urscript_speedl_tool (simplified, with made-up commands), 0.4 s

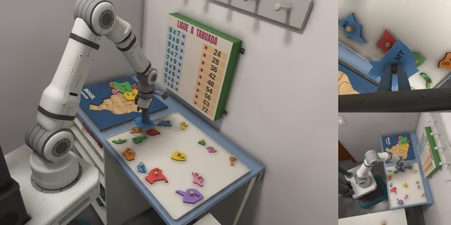R -36 731 994, 1 100 -1, -16 -1 -99, 10. Camera 1580, 6 57 82, 99 -10 0

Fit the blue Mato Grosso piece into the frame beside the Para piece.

speedl(in_tool([-0.184, -0.219, 0.002, 0.00, 0.00, 0.02]), a=5)
rq_move(255)
